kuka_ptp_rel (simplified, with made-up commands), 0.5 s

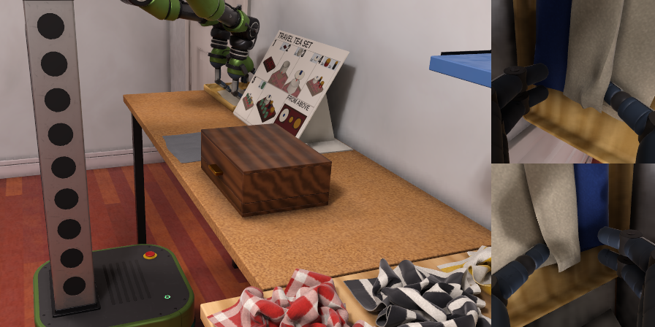R joints -40 26 43 10 -76 35, 520 122 820, 48 7 -87, 87 -2 48, 46, tips 0 -31 145, 12 31 147, -12 31 147. L joints 13 5 73 1 -90 -14, 519 300 820, 49 -6 -87, -87 -2 -49, 46, tips 0 32 145, 12 -31 147, -12 -31 147. Torso joints 782. Base. Camera -164 -1586 1263, 34 87 -35, 94 -35 3

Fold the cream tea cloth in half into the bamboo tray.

R: PTP_REL {A1 0.43, A2 0.66, A3 -0.23, A4 -0.56, A5 -0.12, A6 -0.22}
R: GRIP(47.2)
L: PTP_REL {A1 -0.18, A2 0.90, A3 -0.21, A4 0.26, A5 -0.20, A6 0.15}
L: GRIP(46.8)
